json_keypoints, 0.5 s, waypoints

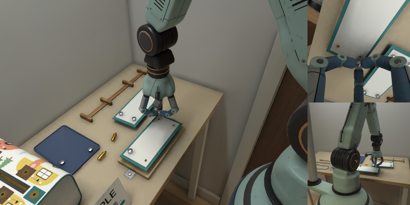R 363 -25 58, -1 0 -100, 98 18 -1, 10, tips 0 -13 132, 11 6 132, -12 7 131. Base. Camera 12 346 540, 54 -54 -65, -72 -69 -3
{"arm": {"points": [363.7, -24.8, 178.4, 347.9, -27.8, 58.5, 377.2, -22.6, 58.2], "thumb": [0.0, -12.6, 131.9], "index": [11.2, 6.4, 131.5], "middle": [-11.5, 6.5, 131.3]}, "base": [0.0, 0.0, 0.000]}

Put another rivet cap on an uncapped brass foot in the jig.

{"arm": {"points": [363.6, -24.5, 161.8, 352.7, -26.9, 41.9, 372.4, -23.4, 41.8], "thumb": [0.0, -8.7, 128.9], "index": [7.0, 4.0, 128.8], "middle": [-7.3, 4.3, 128.7]}}
